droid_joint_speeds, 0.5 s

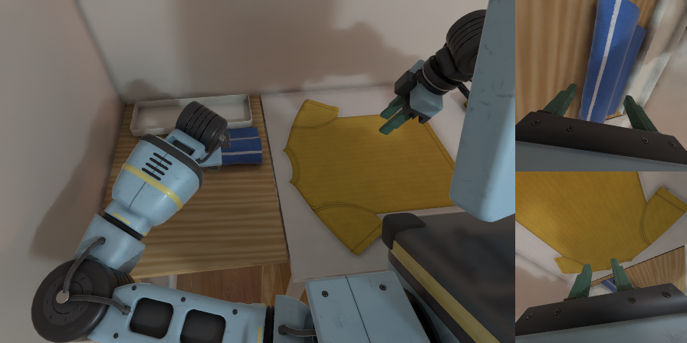R joints 134 15 -71 99 91 -92 16, 497 32 174, 18 28 -94, -93 37 -7, 35. L joints 114 79 -69 115 -107 74 127, 551 420 68, 50 0 -86, 86 0 50, 86. Torso joints 253. Base. Camera 68 358 612, 59 -6 -80, -10 -99 0

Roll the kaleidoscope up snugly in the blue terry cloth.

[0.00, 0.00, 0.00, 0.00, 0.00, 0.00, 0.00, 0.68, -0.02, -0.07, -0.14, -0.11, -0.09, -0.14, 0.00, 0.22, 0.002, 0.000, 0.000, 0.000]
